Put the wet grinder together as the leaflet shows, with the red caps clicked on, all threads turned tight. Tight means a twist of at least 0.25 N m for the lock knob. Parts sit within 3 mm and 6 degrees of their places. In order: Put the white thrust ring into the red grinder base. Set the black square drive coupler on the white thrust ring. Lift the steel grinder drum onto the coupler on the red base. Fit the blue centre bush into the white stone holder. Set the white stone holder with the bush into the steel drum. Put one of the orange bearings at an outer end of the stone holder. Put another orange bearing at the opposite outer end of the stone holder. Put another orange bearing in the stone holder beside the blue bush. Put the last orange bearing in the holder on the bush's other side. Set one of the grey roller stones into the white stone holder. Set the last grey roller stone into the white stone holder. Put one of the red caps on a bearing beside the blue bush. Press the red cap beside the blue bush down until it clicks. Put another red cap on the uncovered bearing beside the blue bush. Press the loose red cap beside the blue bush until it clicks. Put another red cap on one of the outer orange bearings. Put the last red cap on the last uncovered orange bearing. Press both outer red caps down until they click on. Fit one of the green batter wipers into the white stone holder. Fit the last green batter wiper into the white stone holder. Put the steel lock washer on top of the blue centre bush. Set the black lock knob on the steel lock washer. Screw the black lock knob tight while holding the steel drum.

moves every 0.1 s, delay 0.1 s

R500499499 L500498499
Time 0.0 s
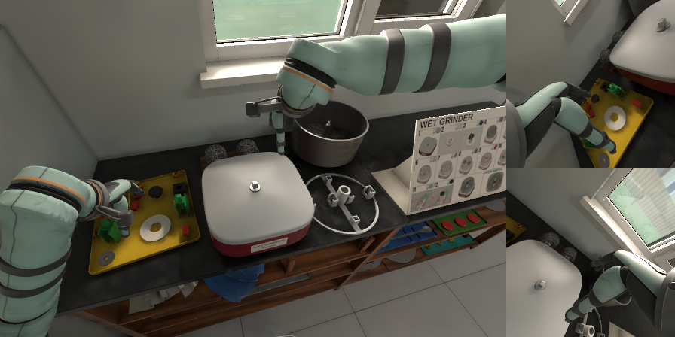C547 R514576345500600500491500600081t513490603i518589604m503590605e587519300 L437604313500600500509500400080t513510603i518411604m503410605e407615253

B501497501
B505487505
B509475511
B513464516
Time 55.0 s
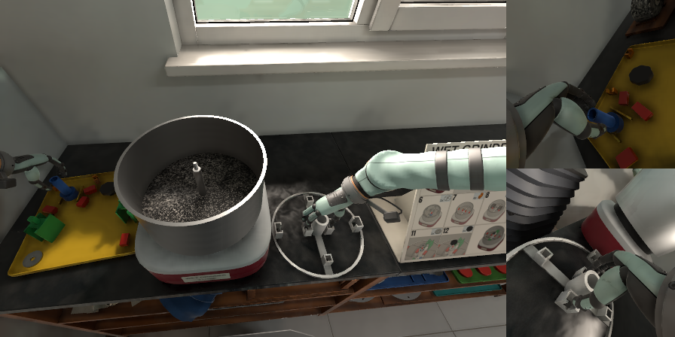C549 R546630316500600500400500490050t513508605i517570606m503570605e616545284 L366623341500600500485500401036t513485604i518436605m503436605e372565247

R500500499t500503500i500498500m500497500 L501499499t500497500i500503500m500503500
R500501499t500509500i500492500m500492500 L501500499t500492500i500509500m500509500
Rt500512500i500489500m500488500 Lt500488500i500512500m500512500
R501499499t500512500i500488500m500488500 Lt500490500i500506500m500506500
Rt500502500i500498500m500499500 Lt500497501i500506500m500505500
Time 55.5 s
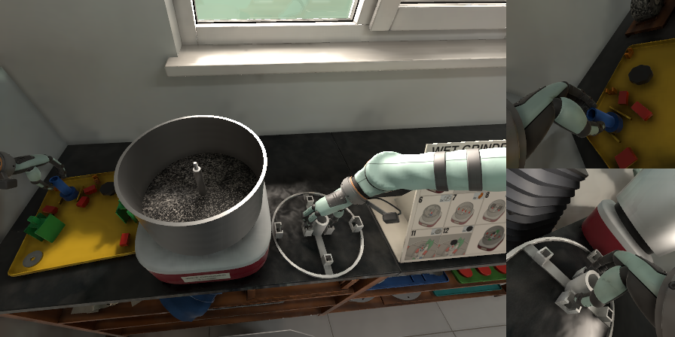C549 R546631316500600500400500490037t513514605i517564606m503563605e616546284 L366623341500600500485500401022t513479604i518444606m503444606e372565247

R501497499t500506498i500497498m500500499 L500496499t500498499i500504499m500502499
R501489499t501514496i500493497m500498498 L501486499t501491497i500508497m500505498
R500479499t501518495i500489497m500495498 L503473498t502483494i499511496m501506497
R500467499t501516496e503482494 L513464496500503500500t502482494
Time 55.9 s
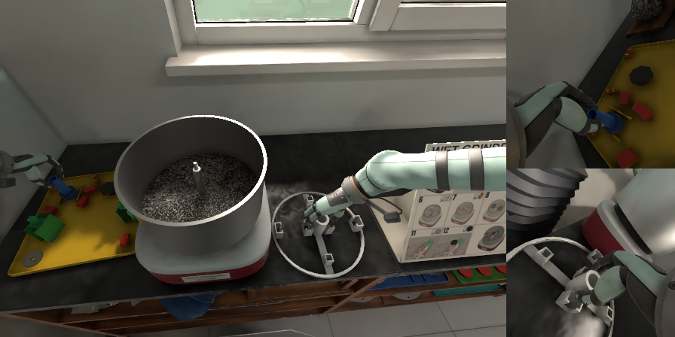C549 R546629316500600500400500490030t513518604i517561605m503561605e617545284 L366621341500600500485500401017t513477605i518447605m503447605e372564247

R500457499t501514497m500493499e503477491 L523459494500506500500t501487496i499508498e496477495
R501452499t502516496i499488497m501492498e503477488 L534456492500508500500t501487496m500506498
R501450500i499488498 L542454490500510500500t501486496i500510497m500507498
R501454499m501493498 L547457489500511499500t501483495i500511496
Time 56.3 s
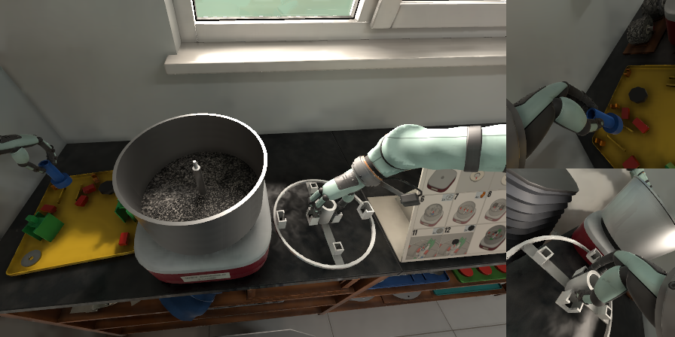C549 R546612315500600500400500490029t513519604i518560605m503560605e619534278 L375604339499600501477500403016t513476604i517448605m504447605e370553243

R500457499t501517496m500494498 L547457489500511499500t501482494i499512496m500507497
R500466499 L546456490499511500500i499511496
R500477499 L546456490499511500500m501508497
R500488500 L547456489500511499500
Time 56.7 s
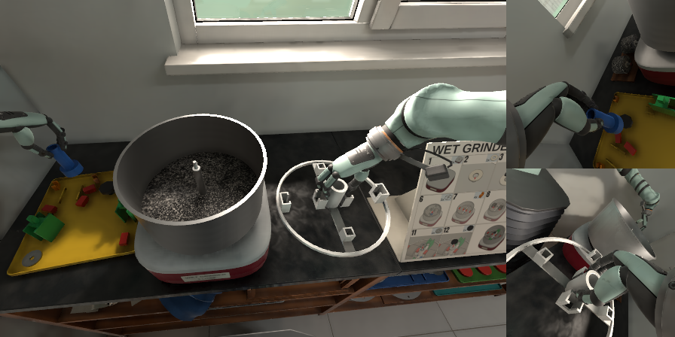C549 R546594316500600500400500490029t513519604i517560605m503560605e620528274 L395586335499600501462500407015t513475604i518449605m503447605e370545242

L546456489500511499500
L546456490500511499500
L547456490500511499500
L546458489500511500500
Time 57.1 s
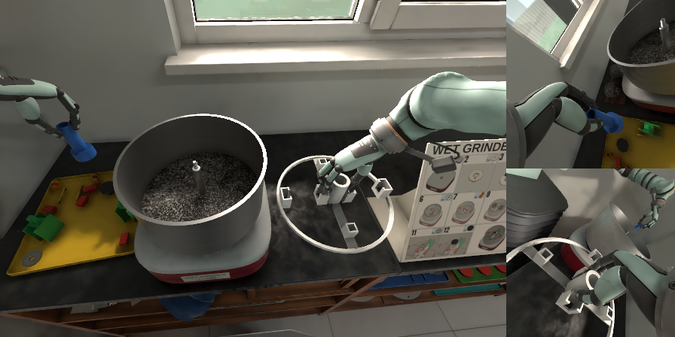C549 R546592316500600500400500490029t513519604i517560605m503560605e620528273 L415567331500600501448500415015t513475604i518449605m504447606e372541247

L545463489500511500500
L549475488499512499500
L553487488499513499500
L556496487500513499500
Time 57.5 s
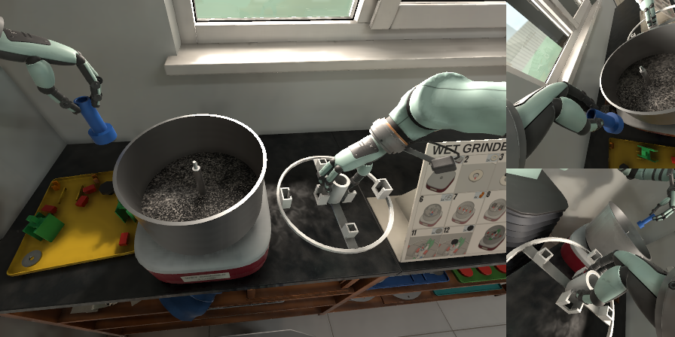C549 R546592316500600500400500490029t513519604i517560605m503560605e620528273 L435552326500600500434500425015t513475604i518449605m504447606e377537258

L559500486500514499500
L558503486500514500500
L555504487500513500500
L543503490500510499500
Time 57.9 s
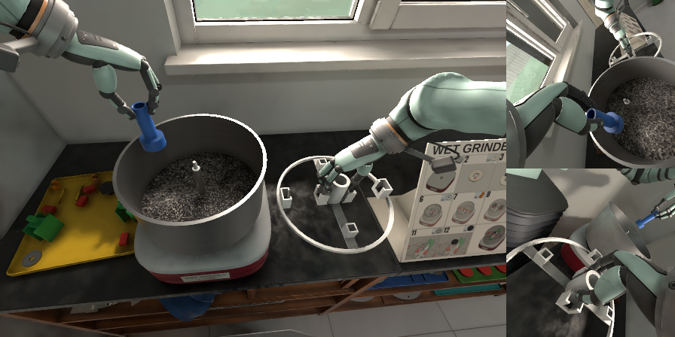C549 R546592316500600500400500490029t513519604i517560605m503560605e620528273 L460553321499600500420499440015t513475604i518449605m504447606e386537271

R500498498 L529502493500507499500
L514501495500504499500t501485495i499509497m500507497
Lt501488497i499507498m500506498
hold
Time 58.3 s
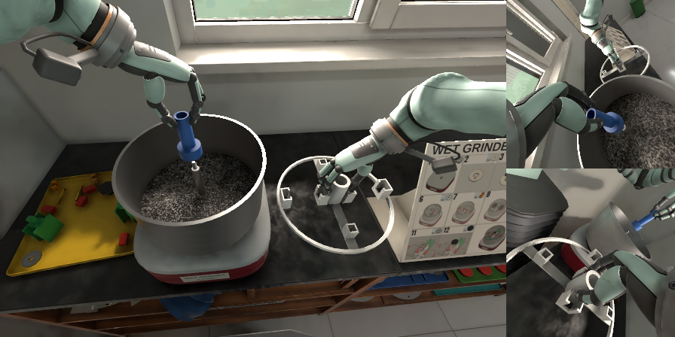C549 R546592315500600500400500490029t513519604i517560605m503560605e620528273 L474554318499600500414499450015t513475604i518449605m504447606e392537278

hold
hold
hold
hold
hold
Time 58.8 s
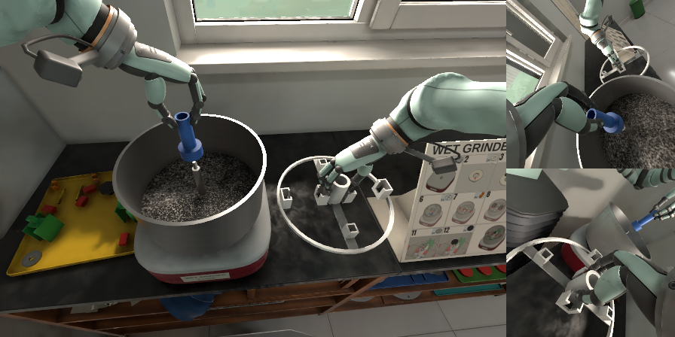C549 R546592315500600500400500490029t513519604i517560605m503560605e620528273 L474554318500600500413500450016t513476604i518448605m503447606e392538278

L498498499
hold
hold
hold
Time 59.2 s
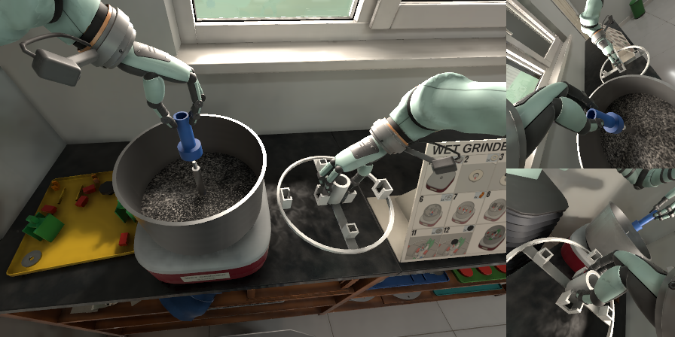C549 R546592315500600500400500490029t513519604i517560605m503560605e620528273 L474554319500600500414500450016t513476604i518448605m503447606e392538278

hold
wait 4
L500508498501500500500
L500518498502500501500
L500522498502500501500
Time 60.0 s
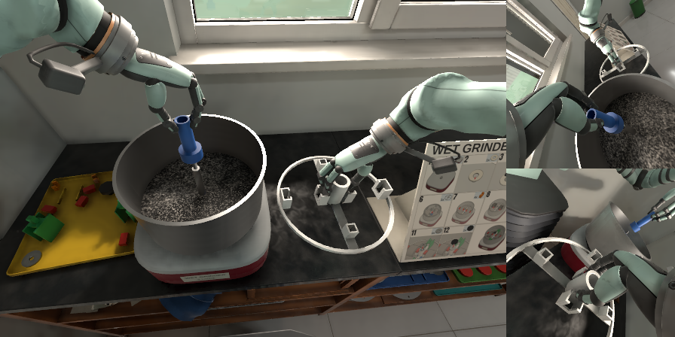C549 R546592316500600500400500490029t513519604i517560605m503560605e620528273 L474557318500600501414500450016t513476604i518448605m503447606e392539278

L500521498
L500515499501500500500
L500509499
L500504498
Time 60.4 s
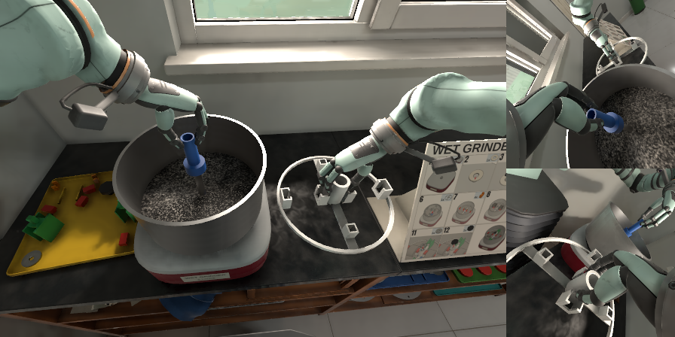C549 R546592315500600500400500490029t513519604i517560605m503560605e620528273 L474566318499600503414500450016t513476604i518448605m503447606e391544278

L500501498
hold
hold
hold
L500510499
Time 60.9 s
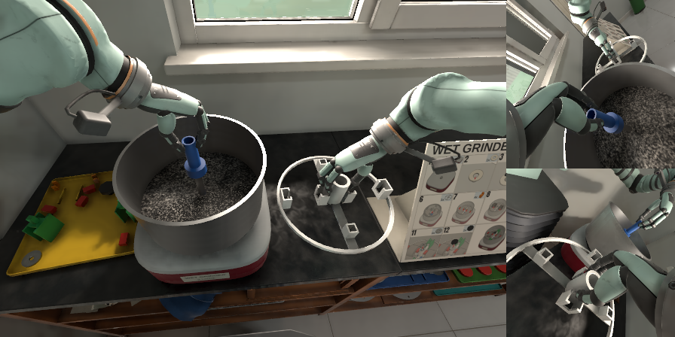C549 R546592316500600500400500490029t513519604i517560605m503560605e620528273 L474567318499600503414500450016t513476604i518448605m503447606e391545278

L500522499
L499527498
L499527499
L500527499
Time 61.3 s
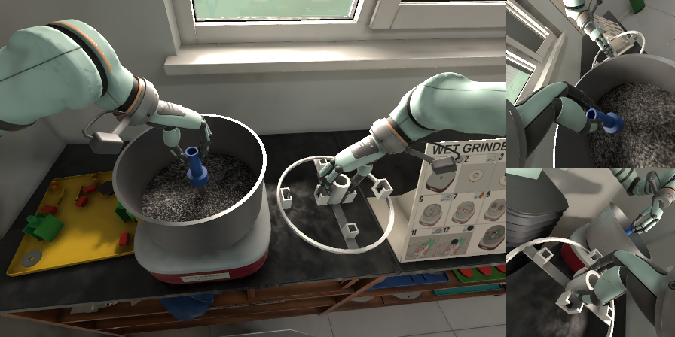C549 R546592316500600500400500490029t513519604i517560605m503560605e620528273 L474575318499600503414500450016t513476604i518448605m503447606e390550277

L500525498
L500517498
L499509499
L500503499
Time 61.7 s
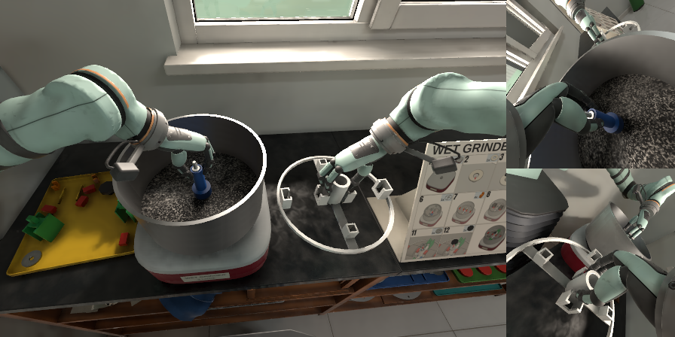C549 R546592315500600500400500490029t513519604i517560605m503560605e620528273 L474586318499600503414500450016t513476604i518448605m503447606e389556276

Lt501486495m500506497
Lt501484495i500508497
Lt501482494i500509497m500507497
L499501499t501486496i500507498m501505498
L499502499t500495499i499502500m500502500
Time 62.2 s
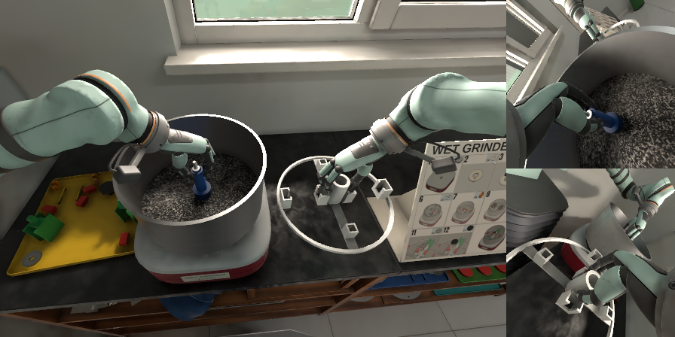C549 R546592316500600500400500490029t513519604i517560605m503560605e620528273 L474586319499600503414500450015t513476604i518449605m503448605e389557277

L500502499t500501500i499499500m500499500
L500502499t500502500i499498500m500499500
Lt500502500i500498500m500498500
Lt500502500i500497500m500497500
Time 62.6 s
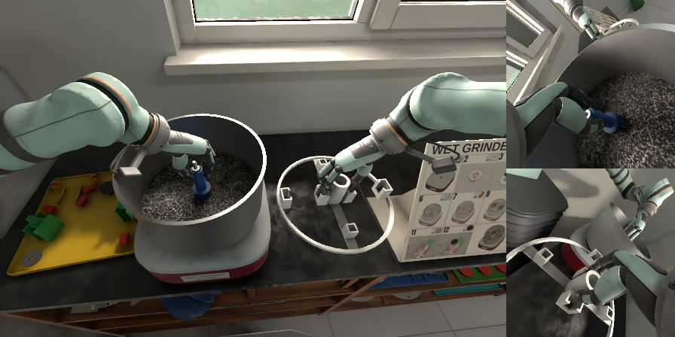C549 R546592316500600500400500490029t513519604i517560605m503560605e620528273 L474587319499600503414500450019t513478604i517447605m503446605e389557276

L499496499t500505500i500493500m500493500
L499485498t500512500i500488500m500489500
L499472498t500510500i500489500m500490500
L497463499500498500500t500506500
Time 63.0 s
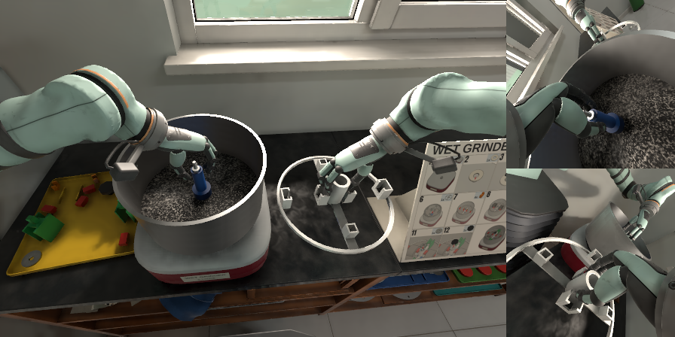C549 R546592315500600500400500490029t513519604i517560605m503560605e620528273 L474583318499600503414500450035t513485604i518438606m503437606e389556276

L492462499501494500500
L481472497501487501500m501499500
R499496499 L469484496501479501500i500499500
R498486499 L459491496502472502500
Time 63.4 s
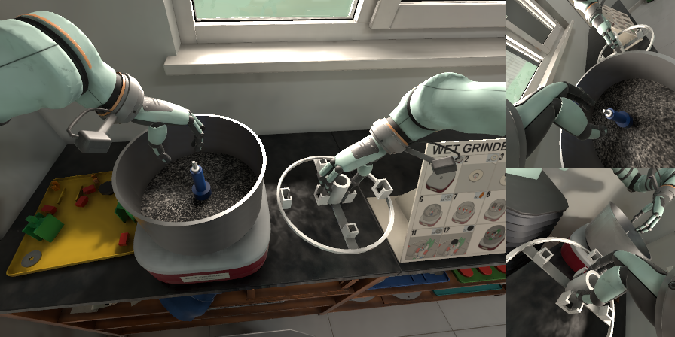C549 R546592315500600500400500490029t513519604i517560605m503560605e620528273 L468570318497600503422500438043t513489604i518433605m503433606e387545274

R497474499t500517496i500489497 L453493496502468503500
R496460499 L451493496502466503500
R496450499e496485496 L451495496501466503500
R495448499e494482497 L451498496501466503500
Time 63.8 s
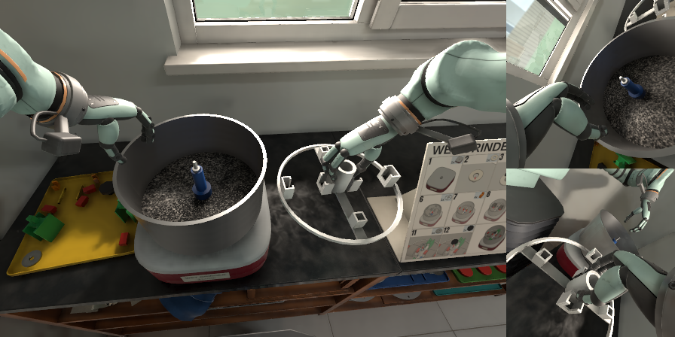C549 R545579316500600500401500490029t512518604i518559605m503560605e620525272 L448568317492600504460500408043t513489604i518433605m504433606e378537260

R493451500 L451503497500466504500
R486462500 L451513497500466504500
R476475500 L451524497500466504500
R463487501 L450531497499465504500
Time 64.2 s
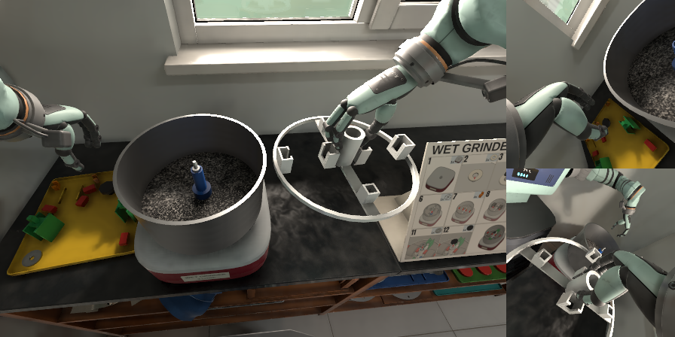C549 R540561316500600500401500490029t512518604i518559605m503560605e617518272 L426572315487599499511500401043t513489604i518433605m504433606e374532249

R451495502 L450535497498465504500
R446499502e466490530 L450536497498466504500
R445499501t503517496m501493498e463493530 L450536497498466504500
R445499501e461499531 L450536497497465503500
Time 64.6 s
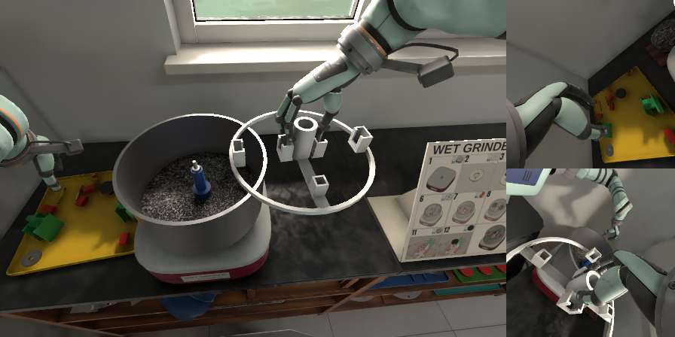C550 R519558317501600500401501490029t511518604i518559605m503560605e606513282 L404587314486598489559500419043t513489604i518433605m504433606e372534246

R446499501e459503530 L451536497497466503500
R446499501501501501500e457502526 L451536497497466503500
R446500501e454499521 L452536497497466502500
R447500501e452502519 L457535497497471502500
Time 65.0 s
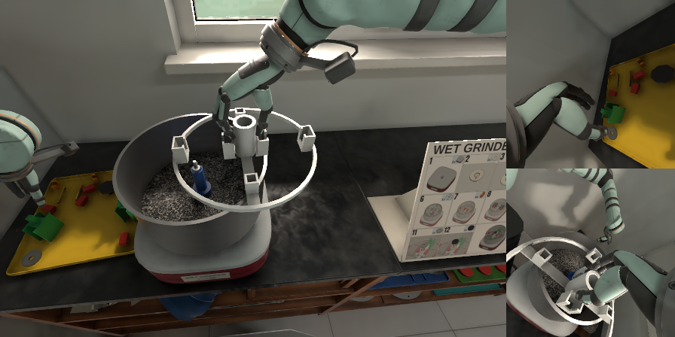C549 R495558317501600500400501490029t513518604i518559605m504560605e588513294 L383603312491597479592499460043t513489604i518433605m504433606e372539248

R451500501e457509517 L466533496498477502500
R462502500 L480530497499486501500
R476505499 L493525499499494500500
R490504499 L499513499500498501500
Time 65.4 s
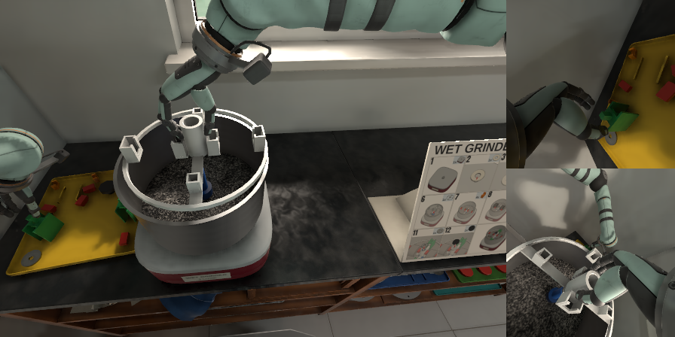C550 R476560318501600500400501490029t513518604i518559605m504560605e570514300 L371617311498597474599499488043t513489604i518433605m504433606e374546252

L501503498
hold
hold
hold
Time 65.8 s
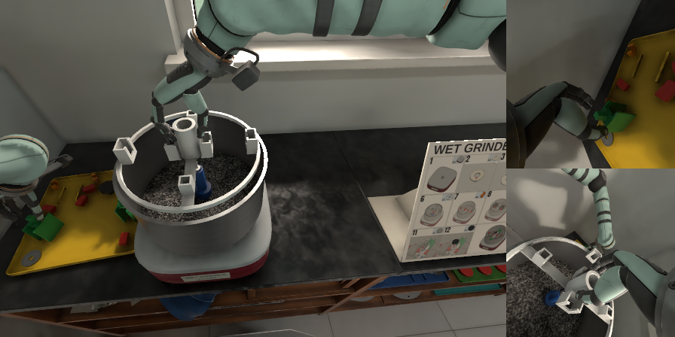C550 R474561318500600500400500491029t513518604i518559605m504560605e567515301 L370619311497597474599500489043t513489604i518433605m504433606e374548253

L501499500
hold
R502498499
R503498499
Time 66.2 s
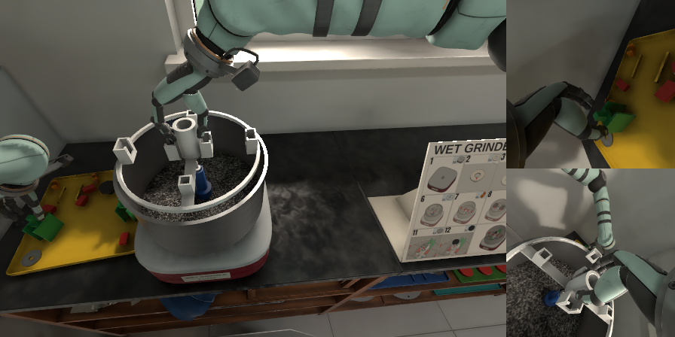C550 R474561318500600500400500491029t513518604i518559605m504560605e567515301 L370620311497597474599500489043t513489604i518433605m504433606e374548253

Rt503518495m500494498
hold
hold
hold
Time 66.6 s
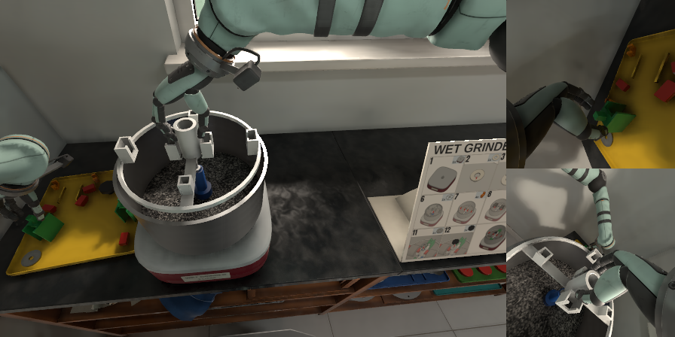C550 R474561318500600500400500491029t514518604i518559605m504560605e567515301 L370620311497597474599500489043t513489604i518433605m504433606e374548253

hold
hold
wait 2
R501508499
R501519499
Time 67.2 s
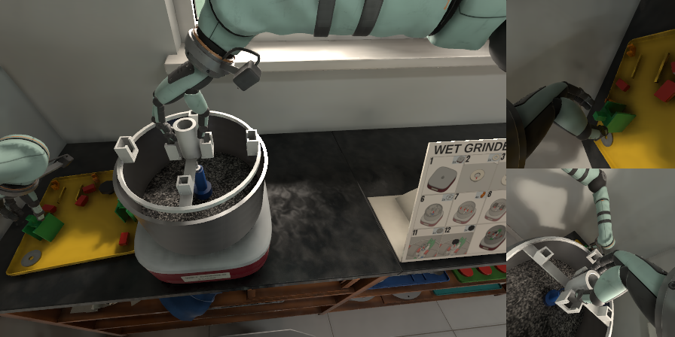C550 R474561318500600500400500491028t514519604i518559605m504560605e567515301 L370620311497597474599500489043t513489604i518433605m504433606e374548253

R501523499501500500500
R502522499t500517496i499489497
R502516499
R501512499e499505502
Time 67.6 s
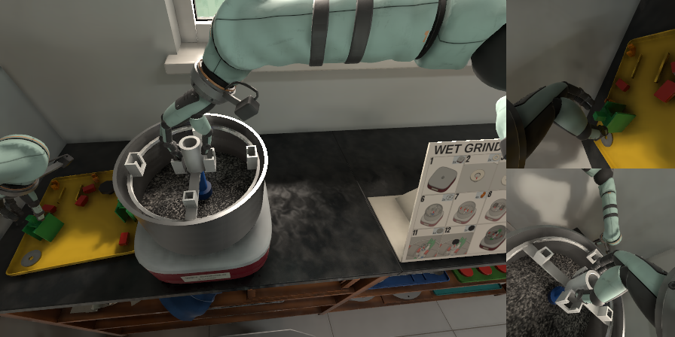C550 R474571318500600501400500491029t514519604i518559605m504560605e568519303 L370620311497597474599500489043t513489604i518433605m504433606e374548253

R501510499
R501508498
R501505498
hold
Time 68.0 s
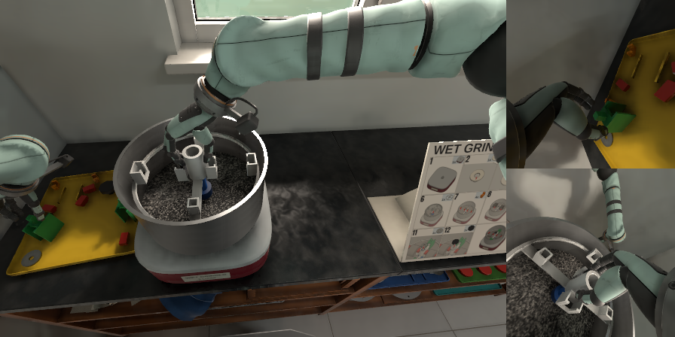C550 R474576318500600501400500491029t513518604i518559605m504560605e567521304 L370620311497597474599500489043t513489604i518433605m504433606e374548253

hold
hold
R501507499
R501516499
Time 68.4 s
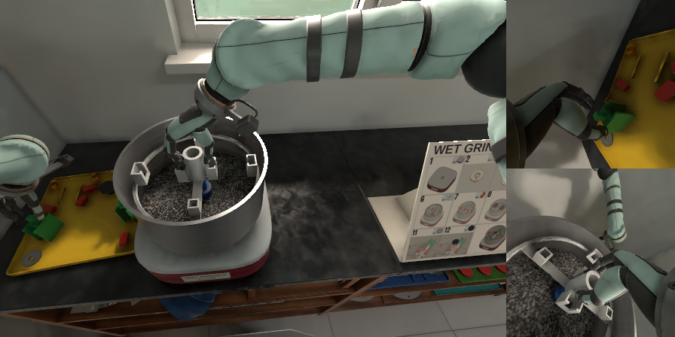C550 R474577318500600501400500491029t513518604i518559605m504560605e567522304 L370620311497597474599500489043t513489604i518433605m504433606e374548253

R501520499500500501500
R502519499
R502514499
R502512499
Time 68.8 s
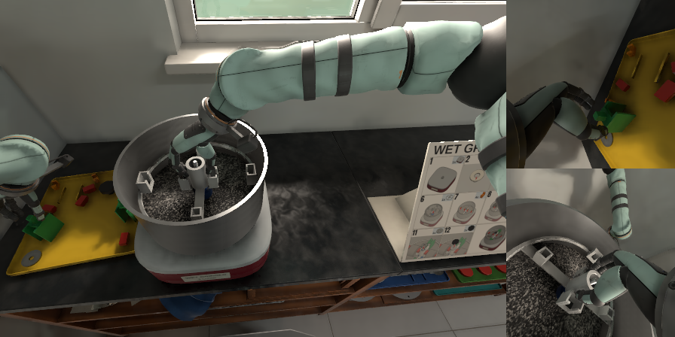C549 R474585319499600501400499491028t513518604i518559605m504559604e567526306 L370620311497597474599500489043t513489604i518433605m504433606e374548254

R502514500
R502515500
hold
R502509500
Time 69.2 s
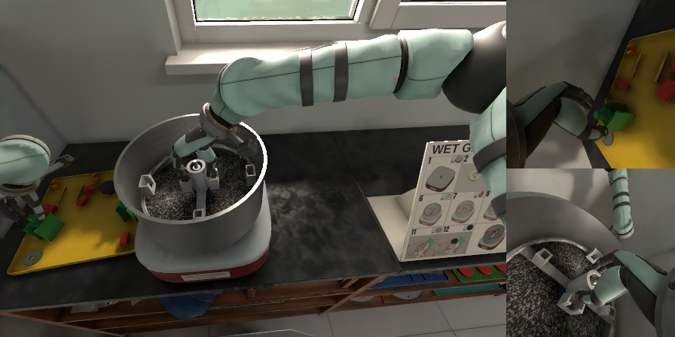C549 R474587319499600501400499491028t513518604i517558604m504559604e567528307 L370620312497597474599500489043t513489604i518433605m504433606e374548255

hold
hold
R502508500500501499500
R502509501500502499500
R502509501500503499500e497499500
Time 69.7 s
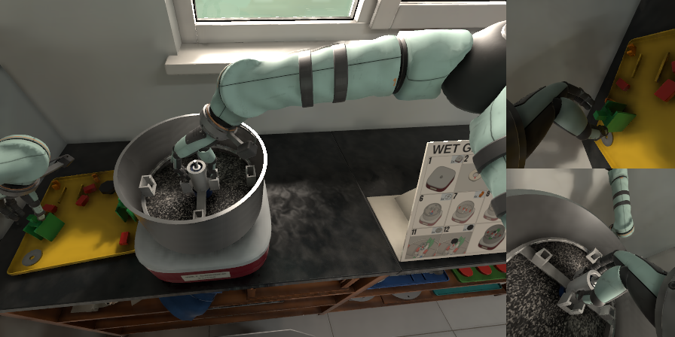C549 R474588319499600501400499492028t513518604i518558604m504559604e567528307 L370620312497597474599500489043t513489604i518433605m504433606e374548255

Re497499500
R502508501
R502508501500501500500
hold
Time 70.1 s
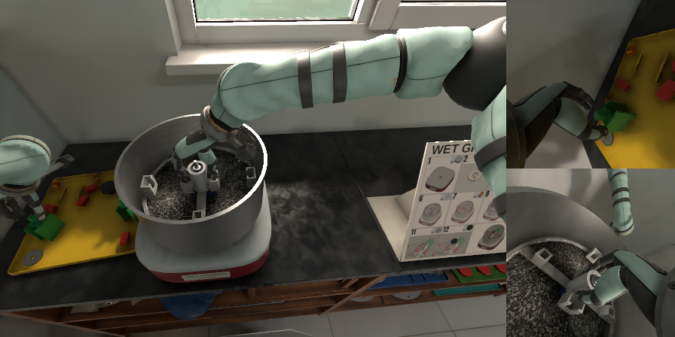C549 R474588319499600501400499494028t513518604i518558604m504559604e566527307 L370620312497597474599500489043t513489604i518433605m504433606e374549255

hold
R502509501
R502510501
hold
hold
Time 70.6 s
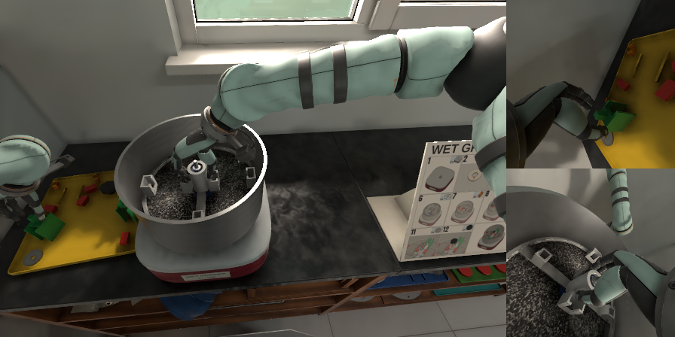C549 R474588320499600502400499495028t513518604i518558604m504559604e566527307 L370620312497597474599500489043t513489604i518433605m504433606e374549255

L501503501500499499500
L501508501
L501514501500499500500
L501517501
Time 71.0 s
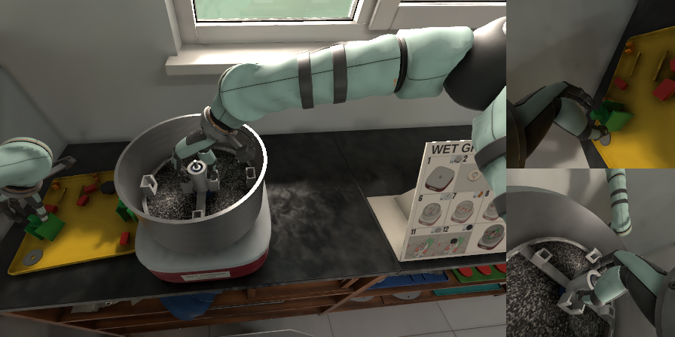C549 R474588320499600502400499495028t513518604i518558604m504559604e566527307 L370623312498597474600499490043t513489604i518433605m504433606e374550256

L500511500
hold
L501499500
hold
hold
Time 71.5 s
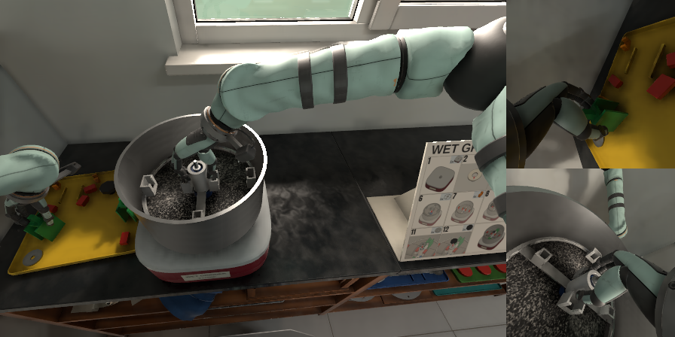C549 R474588320499600502400499495028t513518604i518558604m504559604e566527307 L370627312498597474600500491043t513489604i518433605m504433606e374552257

hold
L501499502
hold
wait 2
R502506501t501509498i500495499m500498499 L501500501t500494500i500506500m500506500
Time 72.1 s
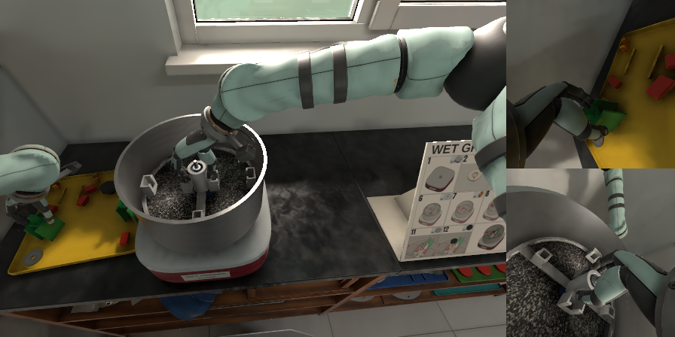C549 R474588320499600502400499495028t513518604i518558604m504559604e566527307 L370627313498597474600500491043t513489604i518433605m504433606e375552257

R502502500t501500500i500499500m500499500 L501501501t500488500i500511500m500511500
R502501500t500499500i500501500m500501500 Lt500496500i500502500m500501500
R502501500t500498500i500502500m500502500 Lt500491499i500505499m500503499
R502501500500501500500t499498500i500502500m500502500 Lt500498499m500502499
